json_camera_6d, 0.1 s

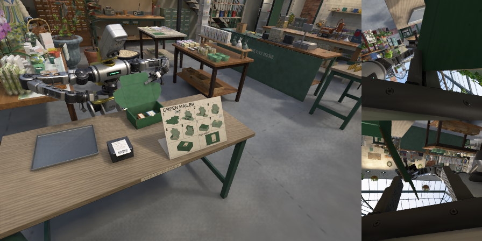R -530 -163 1304, 65 -12 75, -76 -10 64, 66. L -268 -282 1441, -66 62 -42, 54 -1 -84, 3. Base. Camera 806, 7 -82 -56
{"right": {"position": [-0.530, -0.163, 1.304], "rotation": [0.006, 0.988, 0.155, -0.760, -0.097, 0.642], "gripper": 0.066}, "left": {"position": [-0.268, -0.282, 1.441], "rotation": [0.530, 0.781, 0.331, 0.538, -0.007, -0.843], "gripper": 0.003}, "base": [0.000, 0.000, 0.000]}

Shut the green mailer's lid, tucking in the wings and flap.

{"right": {"position": [-0.518, -0.167, 1.312], "rotation": [0.006, 0.988, 0.156, -0.761, -0.097, 0.641], "gripper": 0.066}, "left": {"position": [-0.257, -0.280, 1.424], "rotation": [0.460, 0.776, 0.431, 0.566, 0.118, -0.816], "gripper": 0.000}, "base": [0.000, 0.000, 0.000]}
